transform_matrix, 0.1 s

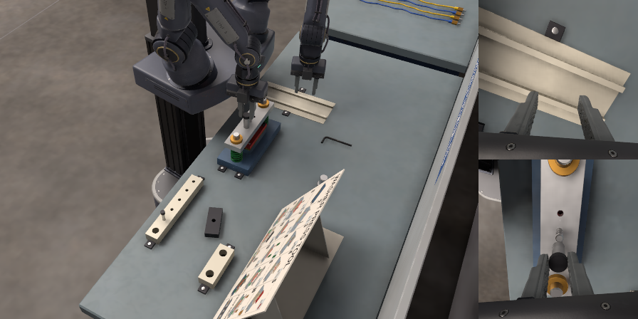R 313 -181 164, -1 0 -100, 95 30 -1, 22. L 339 121 72, -1 0 -100, 89 46 -1, 48. Base. Camera 975 -1068 1165, -42 53 -74, 79 61 0
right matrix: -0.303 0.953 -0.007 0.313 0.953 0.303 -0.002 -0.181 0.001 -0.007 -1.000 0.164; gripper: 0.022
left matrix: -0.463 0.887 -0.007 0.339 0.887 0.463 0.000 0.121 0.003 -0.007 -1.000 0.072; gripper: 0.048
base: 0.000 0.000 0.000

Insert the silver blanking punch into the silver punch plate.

right matrix: -0.303 0.953 -0.013 0.313 0.953 0.303 0.005 -0.182 0.009 -0.011 -1.000 0.142; gripper: 0.000
left matrix: -0.463 0.887 -0.008 0.339 0.887 0.463 0.000 0.122 0.004 -0.007 -1.000 0.072
